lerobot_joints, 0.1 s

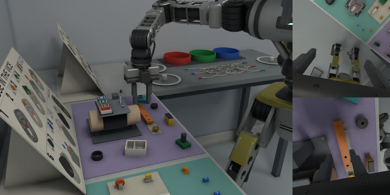R joints 79 86 -92 119 -97 80 -32, 335 -376 70, 0 -1 -100, -92 40 0, 38. L joints 142 32 -109 93 -47 98 -122, 382 130 391, 0 0 -100, 0 -100 0, 110. Torso joints 340. Base. Camera 888 267 454, -61 -68 -41, -74 67 -1
{"right_j1.pos": 79.4, "right_j2.pos": 85.8, "right_j3.pos": -91.9, "right_j4.pos": 119.5, "right_j5.pos": -97.1, "right_j6.pos": 79.9, "right_j7.pos": -32.4, "right_grip.pos": 34, "left_j1.pos": 141.5, "left_j2.pos": 31.6, "left_j3.pos": -108.9, "left_j4.pos": 93.5, "left_j5.pos": -46.7, "left_j6.pos": 98.4, "left_j7.pos": -122.2, "left_grip.pos": 100, "t1.pos": 339.8, "forward.pos": 0.0, "left.pos": 0.0, "turn_left.pos": 0.0}

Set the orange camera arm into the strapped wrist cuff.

{"right_j1.pos": 77.8, "right_j2.pos": 86.3, "right_j3.pos": -92.8, "right_j4.pos": 120.2, "right_j5.pos": -98.5, "right_j6.pos": 77.7, "right_j7.pos": -31.8, "right_grip.pos": 34, "left_j1.pos": 141.6, "left_j2.pos": 31.6, "left_j3.pos": -108.9, "left_j4.pos": 93.5, "left_j5.pos": -46.8, "left_j6.pos": 98.4, "left_j7.pos": -122.2, "left_grip.pos": 100, "t1.pos": 339.9, "forward.pos": -0.2, "left.pos": 0.0, "turn_left.pos": 0.0}
